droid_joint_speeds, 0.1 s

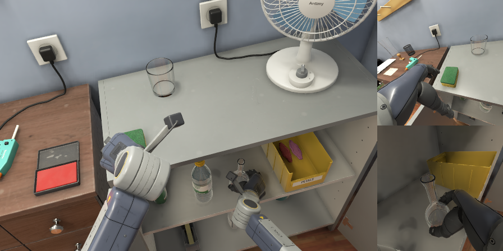R joints -49 51 62 37 -102 -42 135, 688 -14 484, 66 24 -71, 34 -94 0, 59, tips 16 6 125, 24 79 125, 7 80 125, -10 43 56, -22 42 51. L joints 54 98 -58 96 59 -93 77, 569 273 898, 32 -18 -93, -79 -59 -15, 96, tips 15 12 123, 21 -106 124, 4 -106 125, -13 -107 122, -28 -104 102. Torso joints 270. Camera 111 214 1479, 66 -9 -74, -24 -97 -10

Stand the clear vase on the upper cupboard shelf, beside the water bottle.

[0.04, -0.02, -0.04, -0.07, -0.03, 0.00, 0.08, 0.54, 0.000, 0.000, 0.000, 0.000, 0.000, 0.000, 0.000, 0.000, 0.000, 0.000, 0.000, 0.000, 0.000, 0.000, 0.000, 0.00, 0.00, 0.00, 0.00, 0.00, 0.00, 0.00, 0.00, 0.000, 0.000, 0.000, 0.000, 0.000, 0.000, 0.000, 0.000, 0.000, 0.000, 0.000, 0.000, 0.000, 0.000, 0.000, 0.000]
